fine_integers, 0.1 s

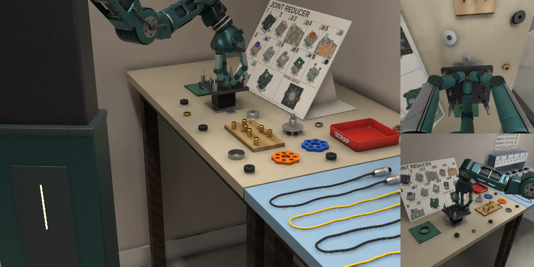R 486 -332 943, 0 0 -100, 10 99 -1, 9, tips 0 -13 152, 11 6 152, -11 7 153. Base. Camera -1222 -441 1477, 92 11 -38, 10 -99 -3
48577,-33160,94279,-1597,-31368,79,936,0,-1317,15201,1104,637,15247,-1128,651,15299,0,0,0

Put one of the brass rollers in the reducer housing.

48581,-33169,94426,-1597,-31368,75,1089,0,-1416,15216,1206,689,15255,-1234,705,15305,29,0,-2
